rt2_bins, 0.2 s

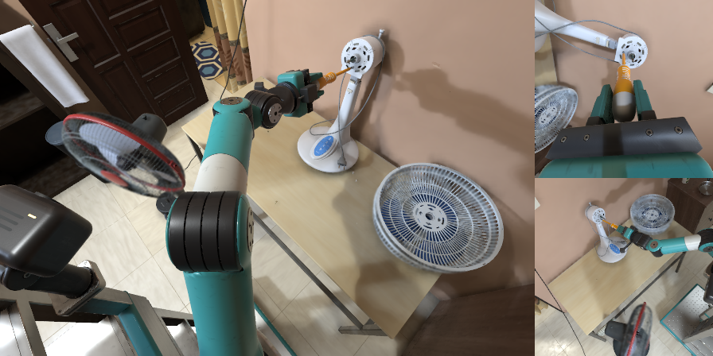R 776 239 1160, 96 7 -28, 22 45 86, 31. Camera 359 -86 1589, 31 41 -86, 74 -67 -6

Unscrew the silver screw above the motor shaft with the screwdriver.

0 128 128 128 127 127 129 198
